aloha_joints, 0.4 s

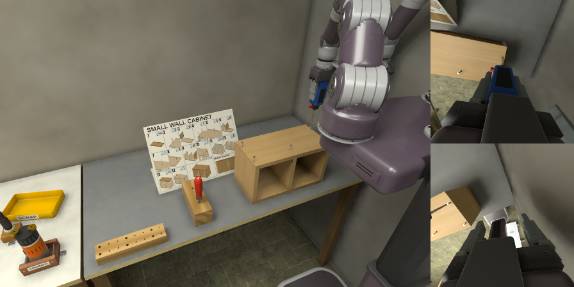R joints 15 7 50 94 0 29 -3, 378 -275 1178, 0 0 -100, -20 -98 0, 80. L joints -34 40 23 73 0 43 35, 451 -78 1177, 1 0 -100, 0 -100 0, 46. Torso joints 987. Base. Camera -353 691 1659, 77 -29 -57, -37 -93 -2
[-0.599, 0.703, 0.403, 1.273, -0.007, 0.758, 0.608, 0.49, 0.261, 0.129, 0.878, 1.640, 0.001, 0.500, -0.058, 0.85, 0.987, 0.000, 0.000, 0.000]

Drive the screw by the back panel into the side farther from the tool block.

[-0.597, 0.720, 0.414, 1.270, -0.007, 0.734, 0.601, 0.39, 0.261, 0.132, 0.875, 1.636, 0.001, 0.505, -0.058, 0.85, 0.986, 0.000, 0.000, 0.000]
